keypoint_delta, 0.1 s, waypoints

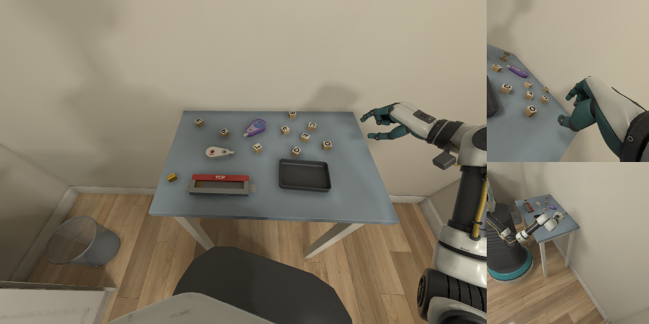R 353 404 401, -38 80 47, -44 -60 67, 22, tips 15 21 125, 15 72 125, 6 44 74, -10 40 66, -21 39 60. Base. Head 18 50. Camera 1362, -3 82 58, 100 3 0

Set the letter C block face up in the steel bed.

R414504596562519475542545461t500500500i500501500m500500500r500500500l500500500
